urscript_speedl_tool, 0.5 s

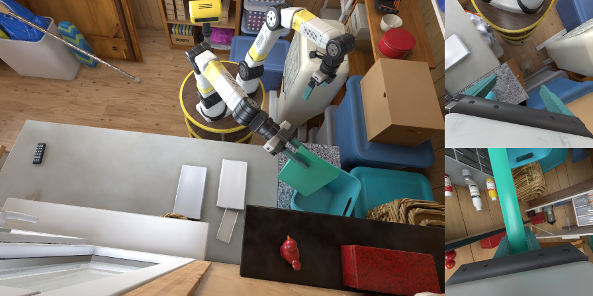R 287 741 270, 78 23 -58, 60 -1 80, 30. L 431 908 678, 0 100 0, 79 0 62, 110. Camera 1310, 0 92 39, 100 0 0

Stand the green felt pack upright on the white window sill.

speedl(in_tool([-0.023, -0.145, -0.190, 0.66, 0.01, 0.18]), a=5) # right
rq_move(210) # right
speedl(in_tool([0.000, 0.000, 0.000, 0.00, 0.00, 0.00]), a=5) # left
rq_move(0) # left
